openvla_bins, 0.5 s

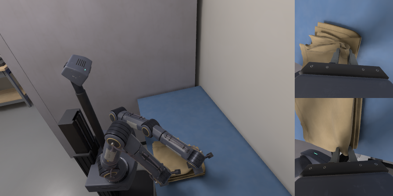R 81 461 1020, 4 41 91, 24 88 -41, 26. L 286 412 1035, 19 48 86, 26 82 -52, 26. Base. Camera 1049, -14 -80 -58

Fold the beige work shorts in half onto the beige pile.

130 133 106 123 130 127 76 130 134 102 91 139 127 76 128 128 128
